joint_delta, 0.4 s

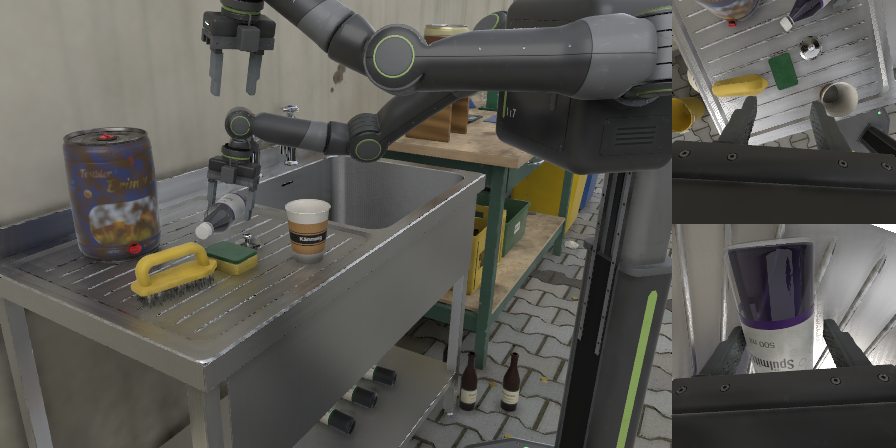R joints 42 27 58 25 -92 -70, 664 -392 309, 17 1 -98, -90 40 -15, 80. L joints 90 -13 41 21 -109 150, 650 -124 627, 14 -22 -97, -93 -36 -5, 55. Torso joints 803. Camera 695 904 756, -20 -91 -35, -98 21 0

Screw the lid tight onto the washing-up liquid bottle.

R536418469268470534500
